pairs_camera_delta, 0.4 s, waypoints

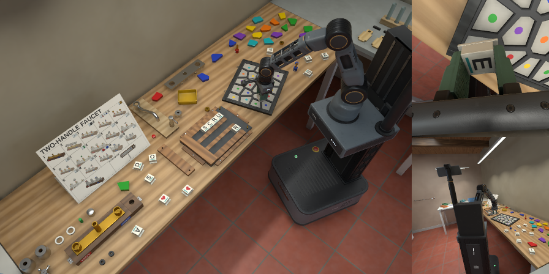R 282 -213 1759, 1 57 82, -28 -78 55, 33. Base. Camera 1419, -1 -57 -82

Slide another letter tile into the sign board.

position x=-86 y=+96 z=-45 rotation rx=-0.6 ry=-14.8 rz=-20.3 grip=-11 | base forward=+0 left=+0 turn_left=+0.0
